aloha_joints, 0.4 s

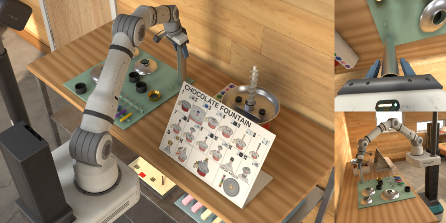R joints -23 50 68 -11 49 39, 745 255 179, 28 -4 -96, 16 99 1, 58. Torso joints 532. Base. Camera -453 -906 1384, 50 53 -68, 71 -71 -3
[-0.400, 0.871, 1.178, -0.193, 0.855, 0.673, 0.52, 0.532, 0.000, 0.000, 0.000]

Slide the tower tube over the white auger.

[-0.401, 0.868, 1.184, -0.199, 0.847, 0.679, 0.29, 0.532, 0.000, 0.000, 0.000]
